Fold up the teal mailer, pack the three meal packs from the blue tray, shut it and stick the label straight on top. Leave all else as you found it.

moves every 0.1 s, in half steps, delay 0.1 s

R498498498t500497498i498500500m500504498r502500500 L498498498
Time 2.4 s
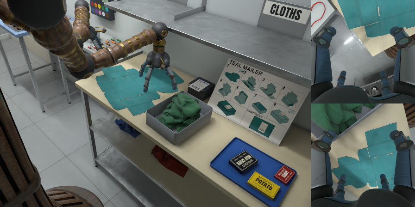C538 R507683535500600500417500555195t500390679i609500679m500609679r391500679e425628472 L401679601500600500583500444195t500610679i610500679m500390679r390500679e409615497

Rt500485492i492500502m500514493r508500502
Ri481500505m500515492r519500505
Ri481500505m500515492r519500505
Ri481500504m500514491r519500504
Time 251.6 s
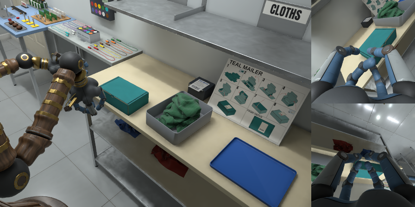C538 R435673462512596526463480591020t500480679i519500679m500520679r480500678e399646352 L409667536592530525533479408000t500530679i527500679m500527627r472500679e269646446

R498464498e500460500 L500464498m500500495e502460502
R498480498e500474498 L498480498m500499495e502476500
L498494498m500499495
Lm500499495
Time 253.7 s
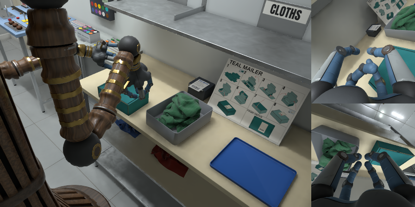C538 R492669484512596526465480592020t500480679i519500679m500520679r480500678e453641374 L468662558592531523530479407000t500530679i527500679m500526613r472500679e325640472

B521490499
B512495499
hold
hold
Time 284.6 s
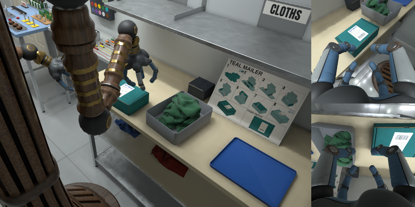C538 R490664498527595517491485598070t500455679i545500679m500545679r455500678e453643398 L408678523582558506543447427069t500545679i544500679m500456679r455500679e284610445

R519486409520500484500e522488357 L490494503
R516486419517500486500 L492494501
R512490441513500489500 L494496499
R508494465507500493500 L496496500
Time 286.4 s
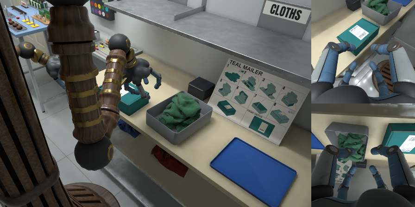C538 R494661482537589528489474596070t500455679i545500679m500545679r455500678e458639367 L407677524582557506543447427069t500545679i545500679m500456679r455500679e282609445

done
